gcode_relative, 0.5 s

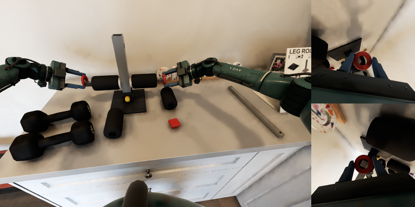R 667 -129 125, 38 81 -44, -76 1 -65, 52. L 686 273 135, 44 -72 -54, 76 -2 65, 52. Base. Head -7 40. Camera 114 -10 442, 76 -9 -64, -12 -99 0

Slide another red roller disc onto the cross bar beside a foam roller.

T1 G91 G1 X0.2 Y9.0 Z-0.3 A0.0 B0.0 C0.0 S42.4
T2 G91 G1 X0.0 Y0.0 Z0.0 A0.0 B0.0 C0.0 S42.1
